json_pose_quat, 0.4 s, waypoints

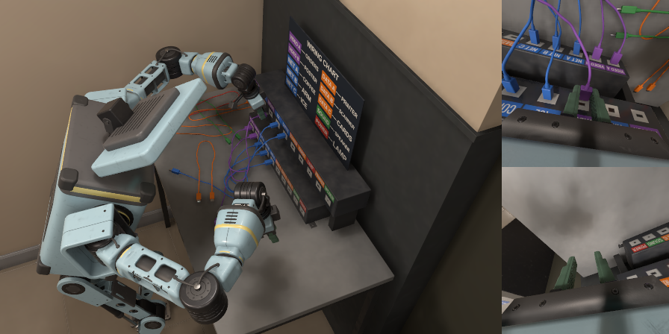R 516 -203 193, 35 1 -94, 1 100 1, 34. L 569 374 159, 33 8 -94, -25 97 -1, 20. Base. Camera 320 -1017 1388, 10 67 -74, 99 -14 1
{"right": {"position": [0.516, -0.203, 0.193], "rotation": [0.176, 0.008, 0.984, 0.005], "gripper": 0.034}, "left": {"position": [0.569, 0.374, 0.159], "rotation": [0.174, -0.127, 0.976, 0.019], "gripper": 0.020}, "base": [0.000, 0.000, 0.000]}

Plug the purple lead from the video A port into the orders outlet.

{"left": {"position": [0.579, 0.376, 0.160], "rotation": [0.171, -0.126, 0.977, 0.024], "gripper": 0.000}}
